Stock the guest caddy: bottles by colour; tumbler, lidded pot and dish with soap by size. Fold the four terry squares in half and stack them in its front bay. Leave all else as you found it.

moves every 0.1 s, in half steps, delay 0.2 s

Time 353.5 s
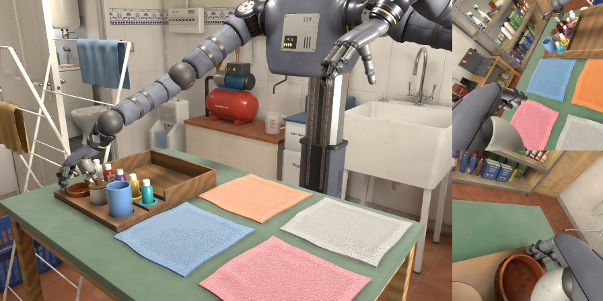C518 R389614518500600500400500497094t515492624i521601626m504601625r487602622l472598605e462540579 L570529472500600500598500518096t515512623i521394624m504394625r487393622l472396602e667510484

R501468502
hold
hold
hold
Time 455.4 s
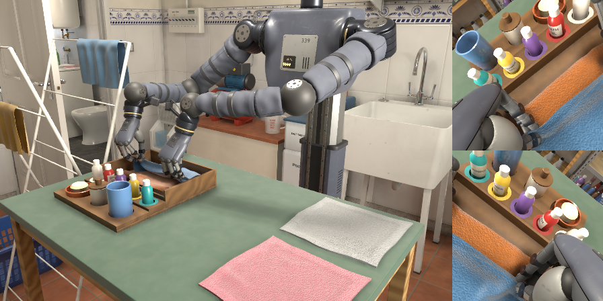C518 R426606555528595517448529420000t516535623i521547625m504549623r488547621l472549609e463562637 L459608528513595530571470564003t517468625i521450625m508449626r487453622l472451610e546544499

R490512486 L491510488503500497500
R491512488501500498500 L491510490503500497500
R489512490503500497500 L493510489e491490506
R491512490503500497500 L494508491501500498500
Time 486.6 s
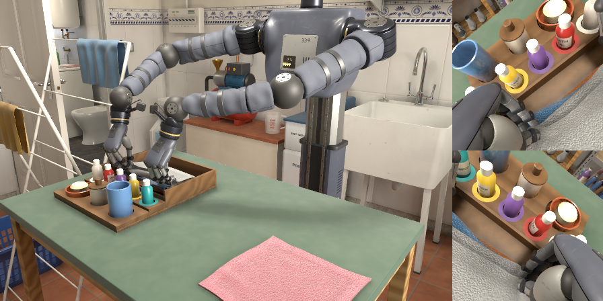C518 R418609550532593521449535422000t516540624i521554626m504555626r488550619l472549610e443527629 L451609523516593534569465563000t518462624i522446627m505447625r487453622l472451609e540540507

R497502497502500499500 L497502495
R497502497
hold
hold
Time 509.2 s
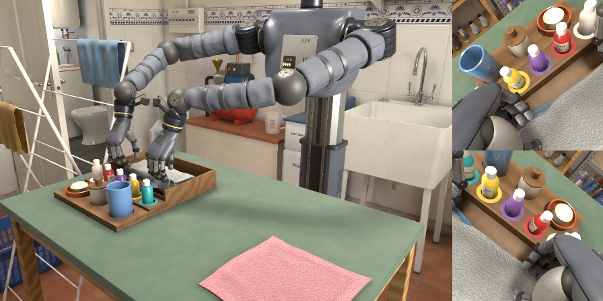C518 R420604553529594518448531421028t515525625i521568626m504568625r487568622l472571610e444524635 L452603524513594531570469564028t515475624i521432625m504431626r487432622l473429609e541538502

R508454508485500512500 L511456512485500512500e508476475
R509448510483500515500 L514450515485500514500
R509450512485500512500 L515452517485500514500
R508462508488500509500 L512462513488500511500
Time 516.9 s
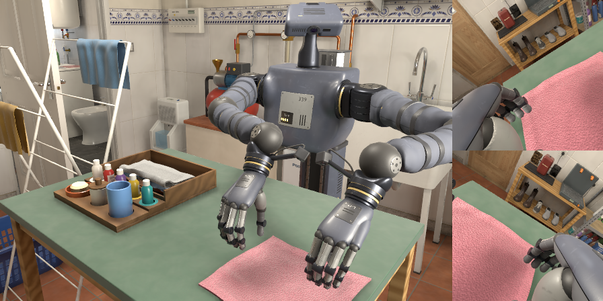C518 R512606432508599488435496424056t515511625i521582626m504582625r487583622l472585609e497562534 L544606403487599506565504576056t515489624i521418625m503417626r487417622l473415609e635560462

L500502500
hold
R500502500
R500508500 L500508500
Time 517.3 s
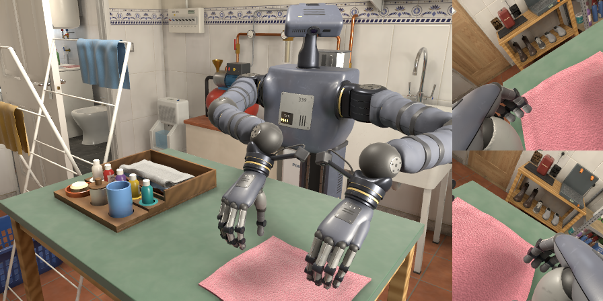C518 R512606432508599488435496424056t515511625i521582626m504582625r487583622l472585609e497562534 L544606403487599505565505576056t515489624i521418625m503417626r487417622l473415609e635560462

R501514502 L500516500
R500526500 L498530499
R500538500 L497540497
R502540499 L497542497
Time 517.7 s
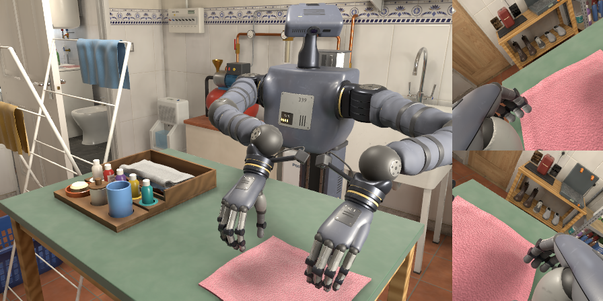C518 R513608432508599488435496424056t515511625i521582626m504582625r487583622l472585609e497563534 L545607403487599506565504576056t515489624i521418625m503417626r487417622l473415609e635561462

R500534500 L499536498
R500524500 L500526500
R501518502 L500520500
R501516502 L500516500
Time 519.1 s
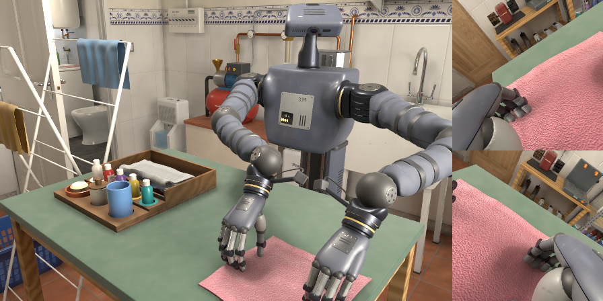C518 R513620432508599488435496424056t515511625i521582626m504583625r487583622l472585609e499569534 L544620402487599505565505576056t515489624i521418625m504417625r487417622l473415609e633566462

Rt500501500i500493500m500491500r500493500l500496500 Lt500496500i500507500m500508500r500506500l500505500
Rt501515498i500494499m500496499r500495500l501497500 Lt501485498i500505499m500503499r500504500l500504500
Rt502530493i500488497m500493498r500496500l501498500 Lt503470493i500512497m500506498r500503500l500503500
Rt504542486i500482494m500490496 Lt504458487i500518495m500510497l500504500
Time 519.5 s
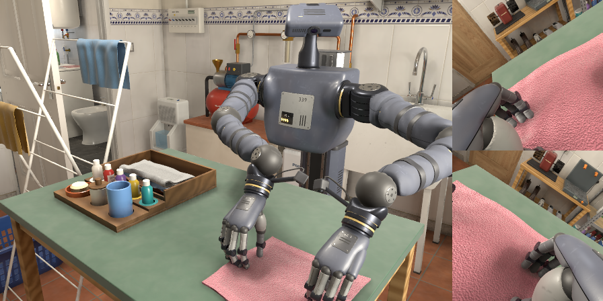C518 R513620432508599488436496424043t515515625i521571626m504574626r487572622l472574609e499569534 L544620403487599505565505576042t514485625i521429625m504427626r487428622l472426609e633566462

Rt503534487i500483495m500488497r500494500l500495500 Lt504465487i500516495m500512497r500505500l500505500
Rt501513495i500490498m500490498r500493500l500493500 Lt501485494i500510497m500511497r500507500l500507500
Rt500501501i500495500m500494500l500493500 Lt500496500i500507499m500508499r500507500l500507500
Rt499497503i500497500r500493499l500494500 L502506501t499502502i499505500m500502501r501508499l500506500
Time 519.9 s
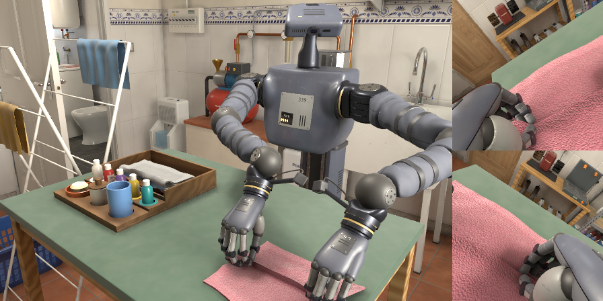C518 R512620432508599488435495424004t517544618i521560622m504568623r488568622l473570609e499569534 L544620402487599505565505576005t517456618i521440623m504432624r487432622l472430609e633566462

Rt499495503m500495500r500494499l500495500 Lt499505503i499503500r501508499l500505500
Rt499494503i500498500 L502506501502498499500i500504500m500501501r500507499l500504500
Rt499493502i500499500r500496500l500497500 Lt498506503i500502500m500500501
Rt499494502i500500501m500497500r500497500 Lt498505502i500501500r500505499l500502500
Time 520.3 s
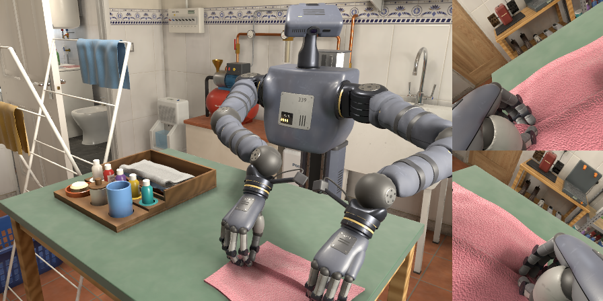C518 R512620432508599487436495424005t517542621i521559624m504565625r487561622l473561609e499569534 L543620402486599505565505575004t517459621i521440624m504439624r488438622l472439609e633566462

Rt499494502i500501501r500497500 Lt499505502m500500501r500505499l500502500
Lt499504501
Rt500496501r500497499l500499500 Lt499504501i500499501
Rr500496499 Lr501502500
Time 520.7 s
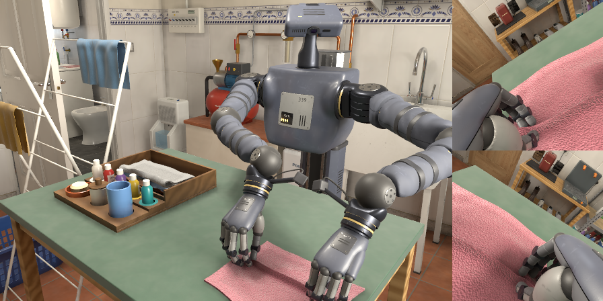C518 R512620432507599487436495424011t516535623i521558625m504564625r487560622l472559609e499569534 L543620402486599505565505576008t516463623i521441624m504440624r487442622l472442609e633566462

Rt500505499i499497499m500496499 Lt500496499i500503500m500502500
R503506503t501517494i499491497m500492498 L504504501t501483494i500510496m500505498r500502500l501501500
Rt503529487i499485494m501489496 Lt503472487i499517493m500509497r500502500
Rt504529485i499484493m501489496l500499500 L502504499t503471485i499517493m500510496r500503499l500502500
R502504501 Li499517493
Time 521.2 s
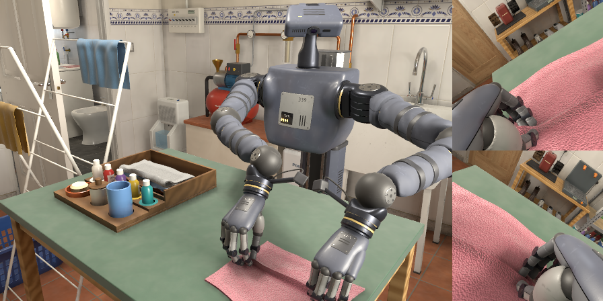C518 R512620432507599487436495424005t516539622i521556624m504562625r487558622l472558609e499569534 L544620402486599505565505576003t516461622i521444624m504441625r487443622l472443609e633566462

Ri499483493m500489496r500498500l500498500 Lt504472485m501509496r500503499
Rt504527486r500498500 Lt504471485i500518492m501509496r500504500l500502500
Ri501482492r500497500l500498500 Li500519492m501510496
Rt505528486i501481492m501489496 Lt503471485
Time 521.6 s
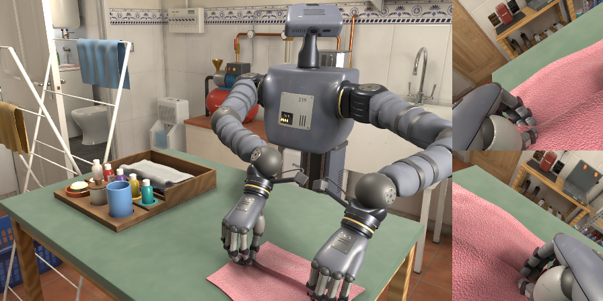C518 R513620432508599487436495424003t515541621i519557624m504560624r487556622l472557609e499569534 L544620402486599505565505576001t516460622i520443625m504443624r487444622l472444609e633566462

Lt502471485r500504499l500501500
Rm501488496r500498500l500499500 Li491514494m500511496l500502500
Rt506528485i503480492l500499500 Li491515494
R497504503t506529485r500498500 L504502499i491516493m500512495r501504499
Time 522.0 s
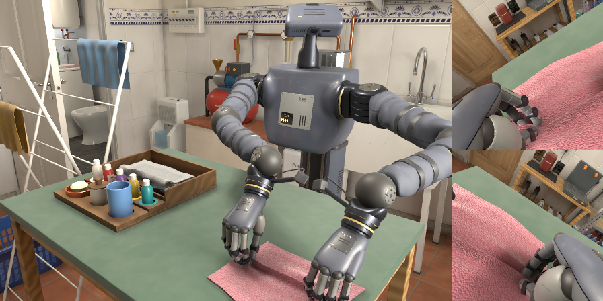C518 R513620432508599487436495423002t513541622i516557624m504559625r487554622l472555609e499569534 L544620402486599505565505576000t517457622i529447624m504443625r487446623l472446609e633566462

R499500502m501488495l500499500 L504500499t505471484i494518492m501512495
R500494500t502530484r501498500l500498500 L502494499i495519491l500501500
R500486500m500488495 L502486499i501521490
R501478502i491483493r500498500 L502480499t508471484
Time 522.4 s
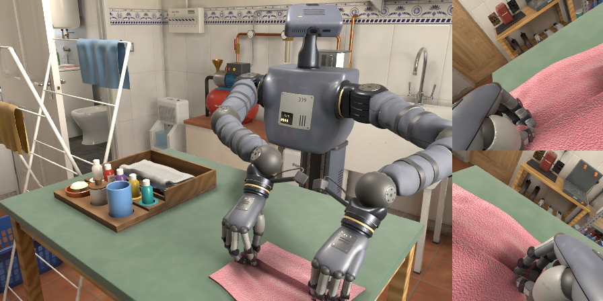C518 R513619432508599488435496424000t519541622i529553625m504557625r487552622l472554609e499569534 L544619403486599506565505576000t511457622i517444625m503443625r487448622l472448609e633566462

R499476502 L501476502m501513494r500502500
R498478501t501530484l500499500 L501476502
R498480501t502531484i491482492m502490496r500499500l500498500 L500478500
R500484500r500499500 L499484498t506470484
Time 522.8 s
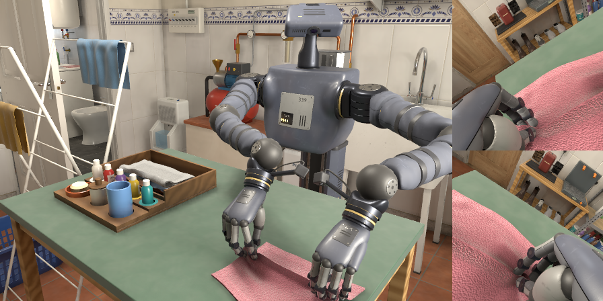C518 R513615432508599488435496424000t518541622i528553625m503555624r487550622l472552609e498567534 L544615403487599506565504576000t514457622i522445625m503443626r487450622l472449609e633564462

R500488500i492480491 L500488500
Rt504530483i496477489m501488495r500498500l501499500 Ll501501500
L502498499i497522490
Rt504531483
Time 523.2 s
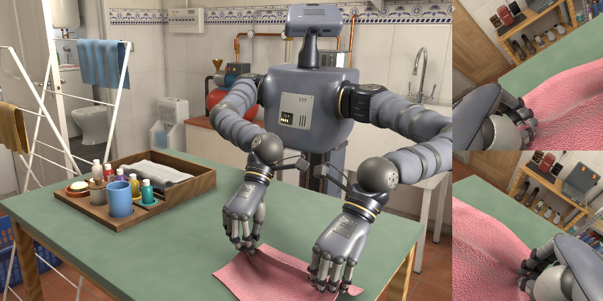C518 R513612432508599488435496424000t516543622i523556626m504555625r487549622l472551609e498566534 L544612403486599506565505576000t514457622i522444626m503443626r487451622l472449609e633563462

Rl500499500
Ri496476489 Lm502513494r500501499
R499496502e498488499 L500496500e501490498
R499486502e498480499 L500486500e501480498
R498474501e500474500 L500474500t505469483r500501500l500501500e500474500
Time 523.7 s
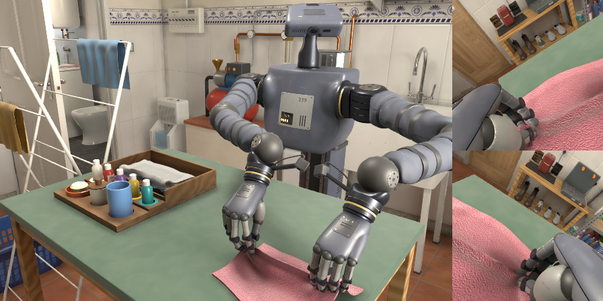C518 R513612432508599488435496424000t516543623i523556626m503555625r487547622l472549609e498565534 L544612403487599506565504576000t515457622i523445626m504444626r487451622l473450609e634563462

R498464501t504532482m502488494e500464500 L502464499e500466500
R501456502e500458500 L502456499e500460500
R501448502e500454500 L501448502i496522490e502454499
R498446501e500452500 L501448502e500452500
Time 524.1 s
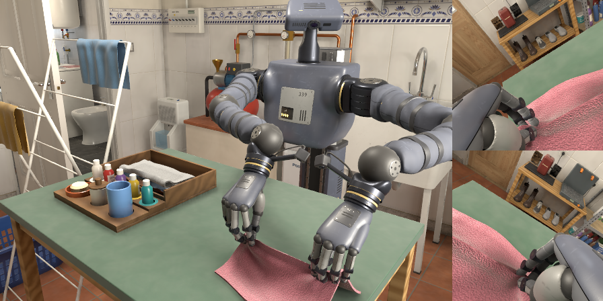C518 R513607432508599488435496424000t516543623i523555626m503555626r487547622l472549609e498559534 L544607402487599506565505576000t515457622i524445626m505444626r487451622l473450609e634557462

R498450501e500454500 L500452500e500454500
R499456502e500456500 L500456500e500456500
R499456502e498456501 L500454500e500456500
R499458502e500456500 L500454500i498523490m500513494e500456500
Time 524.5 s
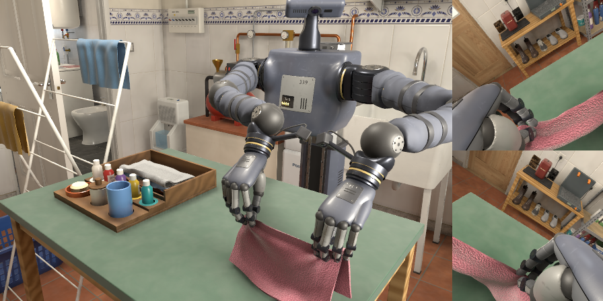C518 R513594432508599488435496424000t516543623i523555626m504555626r487547622l472549609e498549534 L544594402487599506565505576000t514457622i521444626m504444626r487452622l473450609e634547462

R498456501e500454500 L502454499e500456500
R498456501e500456500 L502456499i498523489r500501500e500456500
R499454502e500456500 L502456499t506468482i498523489m502513493l500501500e500456500
R501458502e500458500 L500458500r500501500e500456500
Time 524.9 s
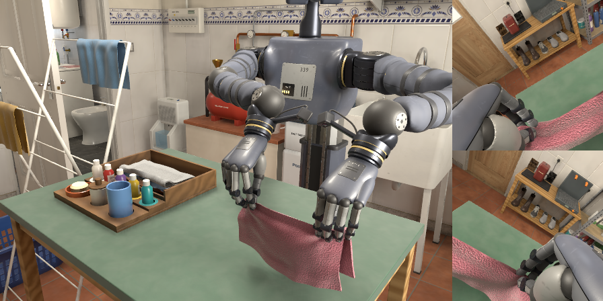C518 R513584432508599488435496424000t516543623i523555626m504555626r487547622l472549609e498539534 L544584403486599506565505576000t514457623i521445626m502444626r487452622l473450609e634537462

R498458501e500456500 L500456500e500456500
R499460502e500456500 L502458499e500456500
R499456502e498456501 L502456499e500456500
R499458502e500458500 L502458499e500456500
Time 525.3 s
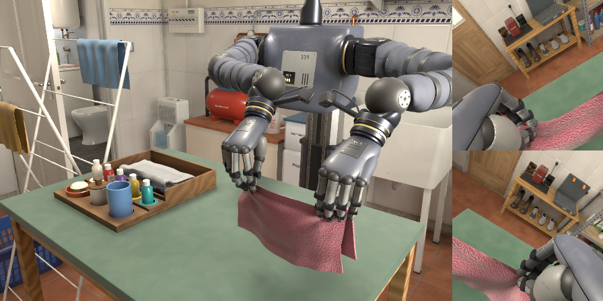C518 R513574432508599488435496424000t516543623i523555626m504555626r487547622l472549609e498529534 L544574402486599506565505576000t514457623i521445626m502444626r487452622l473451609e634527462

R498464501e500460500 L500464500e500458500
R498476501e502470499 L500476500e500468500
R498488501e500484500 L500486500e501482502
hold
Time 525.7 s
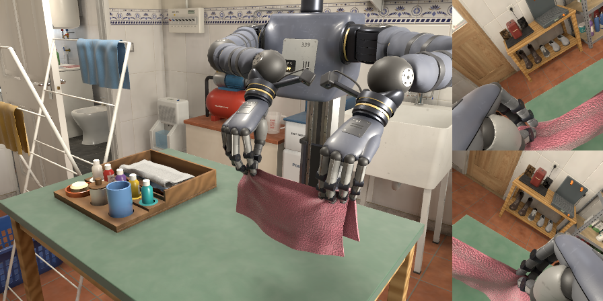C518 R513566432508599488435496424000t516543623i523555626m504555626r487547622l472549609e498520534 L544566403486599506565505576000t514457623i521445626m502444626r487452622l473451609e634518462

hold
hold
hold
L502498499
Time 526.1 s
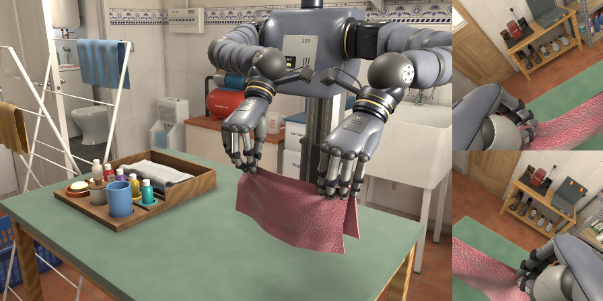C518 R513565432508599488435496424000t516543623i523555626m504555626r487547622l472549609e498518534 L544565403487599506565504576000t514457623i521445626m502444626r487452622l473451609e634516462

R499498504 L501498502
R497498511 L500498508
R495498520 L499500519
R493498535 L494500534
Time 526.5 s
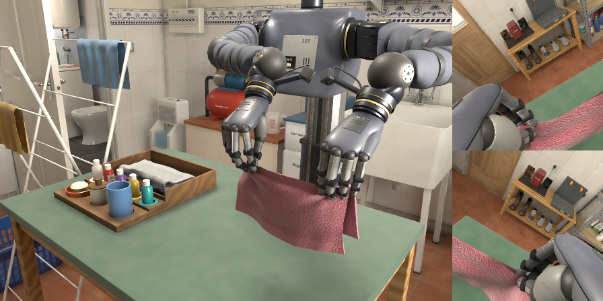C518 R513565432508599488435496424000t516543623i523555626m504555626r487547622l472549609e498518534 L544565403486599506565505576000t514457623i521445626m502444626r487452622l473451609e634516462

R488498551 L492498550
R486500564 L489498561499502498500
R485500570 L489498569
R485500570 L489500571
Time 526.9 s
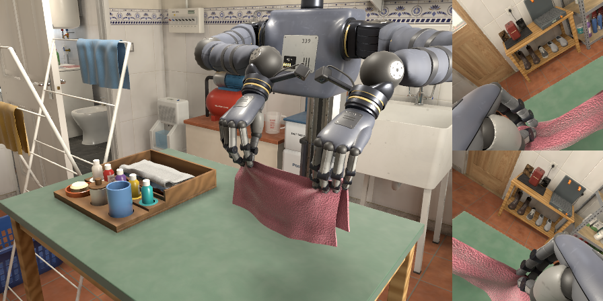C518 R511565440508599487435495424000t516543623i523555626m504555626r487547622l472549609e488519537 L542565411486599505565505576000t514457623i521445626m502444626r487452622l473451609e636515463

R487500569502498499500e442498538 L491500568
R487500569 L491500568
R485498570 L489498569502502499500
R485498570 L489498569
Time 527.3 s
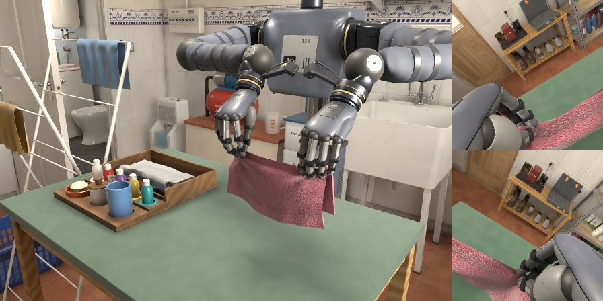C518 R508565455508599487436495423000t516543623i523555626m504555626r487547622l472549609e474520546 L540565426487599505565505576000t514457623i521445626m502444626r487452622l473451609e640515464

R485500570502498499500 L487498568
R483500569 L485500568e495498497
R478500568 L482500567499502498500e484496494
R476500566504498499500 L478500566e477502491
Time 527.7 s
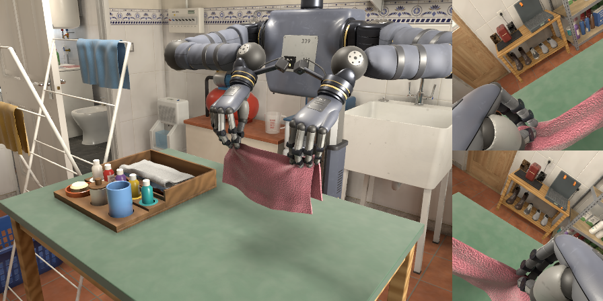C518 R505564470508599488437496423000t516543623i523555626m504555626r487547622l472549609e464521555 L537565441487599506566504575000t514457623i521445626m502444626r487452622l473451609e640516464

R471500565e462494551 L476500566e472500489
R470500566502498501500e462492553 L473500565501502498500e470504489
R471500565502498501500e465496557 L473500565501504498500e460506488
R471500565502498499500e466498560 L473502565e458504488
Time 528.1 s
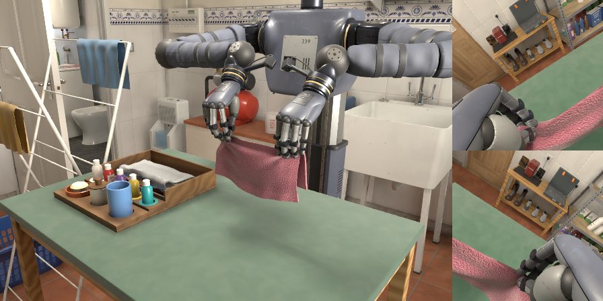C518 R500564484508599489437497422000t516543623i523555626m504555626r487547622l472549609e455520566 L532565456488599506567504574000t514457623i521445626m502444626r487452622l473451609e636516463

R471500565502498499500e467498564 L473500565499502498500
R471500565502498499500e470494566 L473500565499502498500
R470500566502498499500e473496569 L473500565499502498500
R470500566502498501500 L473500565
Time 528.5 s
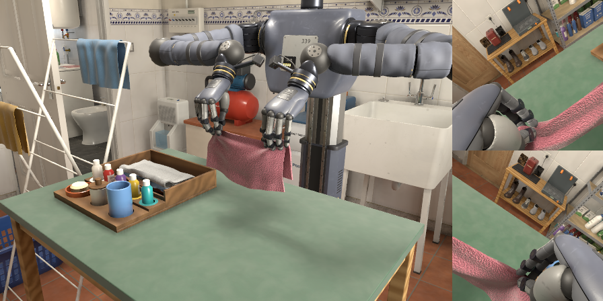C518 R494564496508599489438497421000t516543623i523555626m504555626r487547622l472549609e447520578 L526565468489599507568503573000t514457623i521445626m502444626r487452622l473451609e627517460

R471500565502498501500 L471500565499502498500
R469500564502498499500 L471500563499504498500
R466500560502498499500 L470500559
R463500557502498499500 L465500557
